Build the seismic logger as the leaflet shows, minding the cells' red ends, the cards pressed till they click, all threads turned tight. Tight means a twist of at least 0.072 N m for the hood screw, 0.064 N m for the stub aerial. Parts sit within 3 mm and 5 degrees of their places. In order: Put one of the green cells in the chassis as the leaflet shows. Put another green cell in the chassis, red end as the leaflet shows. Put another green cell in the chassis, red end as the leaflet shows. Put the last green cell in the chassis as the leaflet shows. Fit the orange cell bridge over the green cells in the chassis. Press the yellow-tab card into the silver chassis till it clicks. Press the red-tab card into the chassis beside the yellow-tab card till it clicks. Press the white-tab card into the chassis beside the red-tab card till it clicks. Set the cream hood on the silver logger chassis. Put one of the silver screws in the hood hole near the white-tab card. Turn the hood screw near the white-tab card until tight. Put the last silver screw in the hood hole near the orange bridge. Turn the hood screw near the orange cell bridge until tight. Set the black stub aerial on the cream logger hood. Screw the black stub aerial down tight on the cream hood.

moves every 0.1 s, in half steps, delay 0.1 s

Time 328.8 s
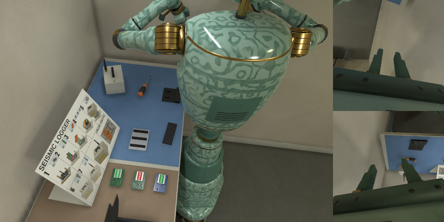C548 R596665542452585521503526403058e685643504 L538664539546585524497474597027e459656496

hold
hold
hold
hold
hold
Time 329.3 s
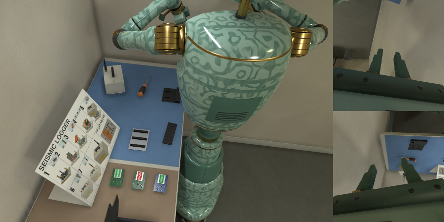C548 R596665542452585521503526403058e685643504 L538664539547585524497474597027e459656496

hold
hold
hold
hold
hold
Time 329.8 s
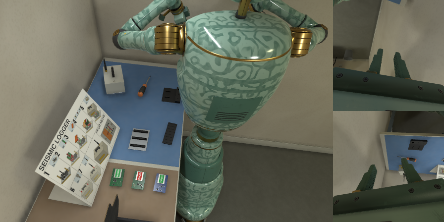C548 R596665542452585521503526403058e685643504 L538664539547585524497474597027e459656496

hold
hold
hold
hold
hold
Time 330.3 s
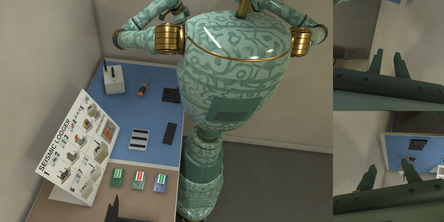C548 R596665542452585521503526403058e685643504 L538664539547585524497474597027e459656496

done
